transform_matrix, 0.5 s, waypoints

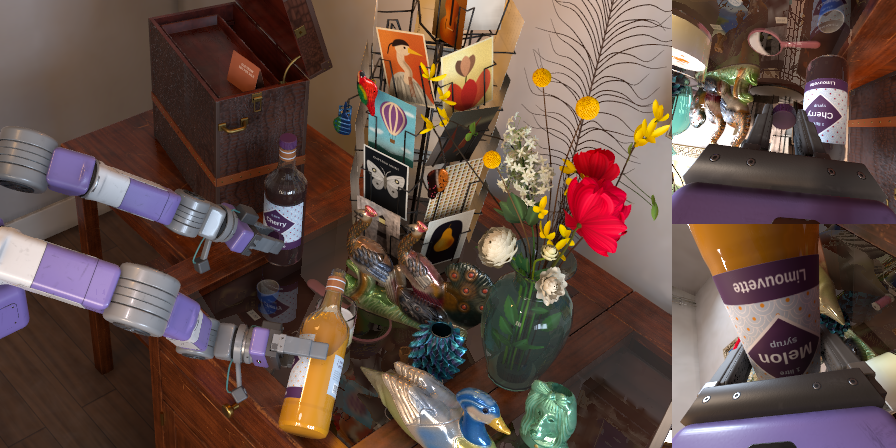R 518 -526 120, 63 -78 1, 38 30 -87, 86. L 629 -243 140, 79 -13 -60, 18 98 3, 32. Camera -351 -1406 1450, 54 55 -64, 75 -66 7
right matrix: -0.676 0.384 0.629 0.518 -0.550 0.305 -0.777 -0.526 -0.490 -0.872 0.005 0.120; gripper: 0.086
left matrix: -0.587 0.184 0.789 0.629 0.131 0.983 -0.131 -0.243 -0.799 0.027 -0.600 0.140; gripper: 0.032

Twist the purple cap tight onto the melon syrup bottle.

right matrix: -0.373 0.602 0.707 0.514 -0.369 0.602 -0.708 -0.475 -0.851 -0.525 -0.003 0.163; gripper: 0.079
left matrix: -0.783 -0.210 0.585 0.571 -0.337 0.935 -0.115 -0.193 -0.522 -0.287 -0.803 0.250; gripper: 0.024
